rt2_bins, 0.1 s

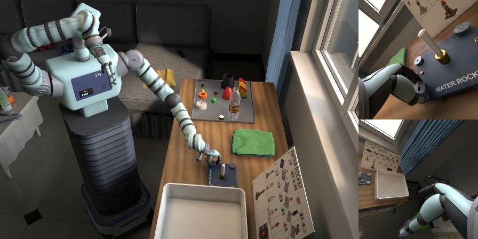R 406 -11 643, 0 0 -100, 100 0 0, 81, tips 13 -10 103, 18 89 104, 3 90 105. L 539 414 33, -1 2 -100, -32 -95 -2, 27, tips 12 -19 105, 17 -57 105, 4 -59 105. Base. Camera 1388 -305 1242, -66 40 -63, 54 84 -2

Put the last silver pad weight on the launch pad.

0 128 128 128 128 128 128 0 128 128 128 128 128 128 128 128 128 128 128 126 128 128 128 218 128 128 128 128 128 128 128 128 128 128 128 128
